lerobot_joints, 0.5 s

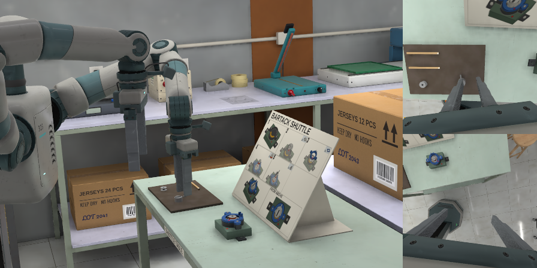R joints -13 131 30 118 -49 81 -139, 440 -350 289, 0 0 -100, 0 -100 0, 128. L joints 112 29 -115 119 -80 69 114, 507 113 52, 0 0 -100, 51 -86 0, 38. Torso joints 635. Base. Camera 656 -1825 694, -4 97 -23, 100 3 -5
{"right_j1.pos": -13.4, "right_j2.pos": 131.2, "right_j3.pos": 30.3, "right_j4.pos": 118.1, "right_j5.pos": -49.2, "right_j6.pos": 81.0, "right_j7.pos": -139.1, "right_grip.pos": 100, "left_j1.pos": 111.6, "left_j2.pos": 29.4, "left_j3.pos": -115.4, "left_j4.pos": 119.1, "left_j5.pos": -80.0, "left_j6.pos": 68.9, "left_j7.pos": 114.3, "left_grip.pos": 29, "t1.pos": 634.7, "forward.pos": 0.0, "left.pos": 0.0, "turn_left.pos": 0.0}

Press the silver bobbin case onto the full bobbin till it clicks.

{"right_j1.pos": -13.4, "right_j2.pos": 131.3, "right_j3.pos": 30.4, "right_j4.pos": 117.9, "right_j5.pos": -49.0, "right_j6.pos": 81.2, "right_j7.pos": -139.2, "right_grip.pos": 100, "left_j1.pos": 112.8, "left_j2.pos": 32.3, "left_j3.pos": -116.9, "left_j4.pos": 123.7, "left_j5.pos": -81.2, "left_j6.pos": 68.2, "left_j7.pos": 113.8, "left_grip.pos": 29, "t1.pos": 633.0, "forward.pos": 0.0, "left.pos": 0.0, "turn_left.pos": 0.0}
